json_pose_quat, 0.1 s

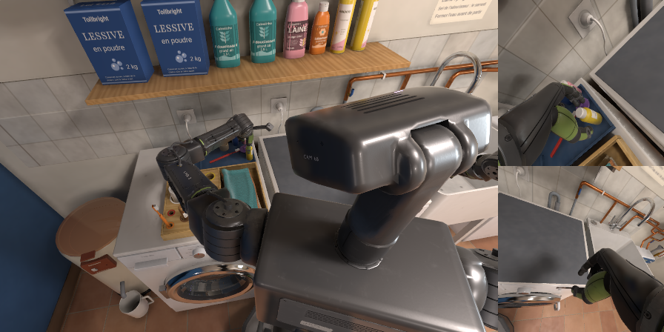R 426 -286 213, 0 18 -98, 100 1 1, 13, tips 15 27 125, 15 67 126, 6 44 74, -9 40 66, -21 39 60. L 608 341 87, 0 1 -100, -97 -24 0, 51, tips 15 -14 124, 24 -80 125, 6 -80 125, -10 -40 66, -22 -40 59. Base. Camera -166 101 788, 67 21 -72, 26 -96 -5
{"right": {"position": [0.426, -0.286, 0.213], "rotation": [0.061, -0.701, -0.708, -0.064], "gripper": 0.013, "thumb": [0.015, 0.027, 0.125], "index": [0.015, 0.067, 0.126], "middle": [0.006, 0.044, 0.074], "ring": [-0.009, 0.040, 0.066], "little": [-0.021, 0.039, 0.060]}, "left": {"position": [0.608, 0.341, 0.087], "rotation": [0.002, -0.786, 0.618, 0.004], "gripper": 0.051, "thumb": [0.015, -0.014, 0.124], "index": [0.024, -0.080, 0.125], "middle": [0.006, -0.080, 0.125], "ring": [-0.010, -0.040, 0.066], "little": [-0.022, -0.040, 0.059]}, "base": [0.000, 0.000, 0.000]}

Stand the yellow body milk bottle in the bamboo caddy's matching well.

{"right": {"gripper": 0.012, "index": [0.015, 0.066, 0.126], "middle": [0.006, 0.043, 0.073], "little": [-0.021, 0.039, 0.059]}, "left": {"position": [0.609, 0.340, 0.074], "rotation": [0.003, -0.786, 0.618, 0.003], "index": [0.024, -0.079, 0.125], "middle": [0.007, -0.080, 0.125], "little": [-0.021, -0.040, 0.058]}}
